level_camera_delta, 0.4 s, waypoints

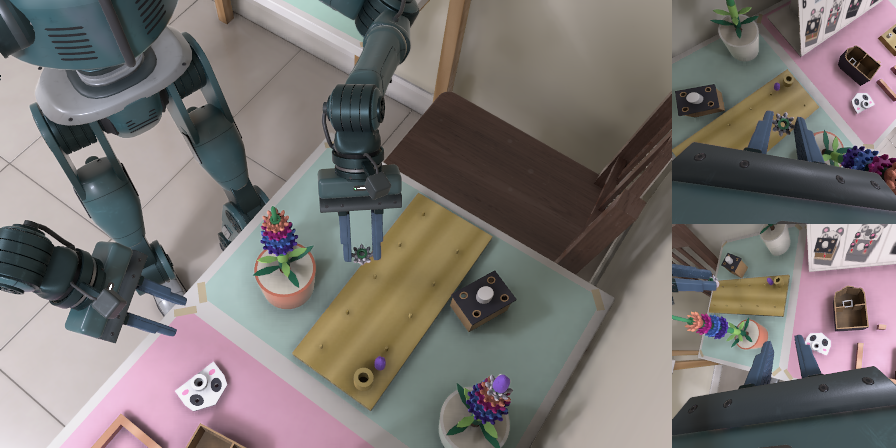R -229 816 319, 61 79 0, -27 21 -94, 30. L 22 860 431, 4 81 -58, -100 1 -6, 30. Camera 1041, -2 88 48, 100 2 0

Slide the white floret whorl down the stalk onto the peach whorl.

R500500500 L429410525500523500497
